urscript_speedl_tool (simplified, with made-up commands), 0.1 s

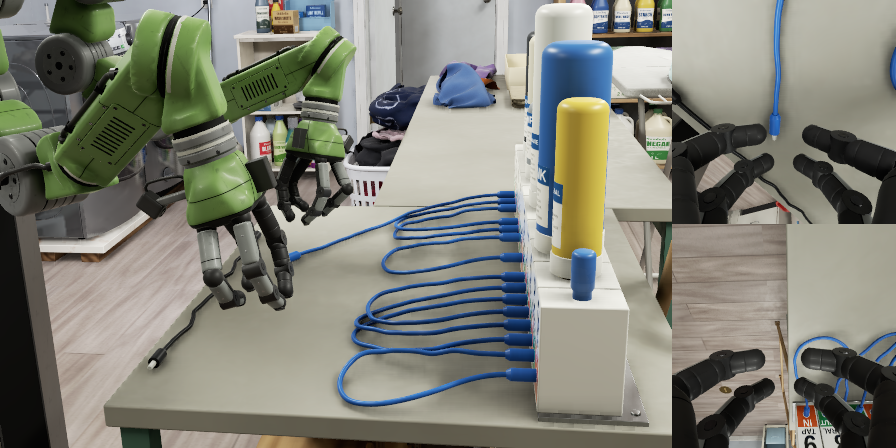R -86 324 813, 29 96 -5, 17 0 99, 26, tips 18 -21 130, 18 21 130, -18 16 147, -18 -17 146. L -63 390 1317, -17 96 -22, 78 0 -63, 26, tips 18 21 131, 18 -21 131, -18 -16 147, -18 17 147. Base. Camera 463, -1 29 96, 100 4 0

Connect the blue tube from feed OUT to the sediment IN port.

right: speedl(in_tool([0.000, 0.000, 0.000, 0.00, 0.00, 0.00]), a=5)
right: rq_move(202)
right: set_thumb([0.000, 0.000, 0.000])
right: set_index([0.000, 0.000, 0.000])
right: set_middle([0.000, 0.000, 0.000])
right: set_ring([0.000, 0.000, 0.000])
left: speedl(in_tool([0.039, -0.020, 0.036, 0.03, 0.00, 0.08]), a=5)
left: rq_move(202)
left: set_thumb([0.000, 0.000, 0.000])
left: set_index([0.000, 0.000, 0.000])
left: set_middle([0.000, 0.000, 0.000])
left: set_ring([0.000, 0.000, 0.000])
set_base([0.000, 0.000, 0.00])
